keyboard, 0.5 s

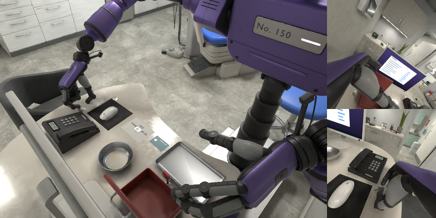R -439 806 893, 23 94 -25, -71 -1 -70, 15, tips 29 53 195, 30 112 198, 11 76 129, -17 70 115, -37 69 104. L 89 499 328, -84 32 43, 43 -8 90, 168, tips 26 18 216, 37 -182 218, 7 -183 219, -22 -184 213, -49 -181 180. Camera 828, 1 68 73, 100 -1 0

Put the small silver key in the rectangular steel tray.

R> a7 f8 q1 x3 thumb 0 0 2 index 0 0 2 middle -1 0 0 little 0 0 1
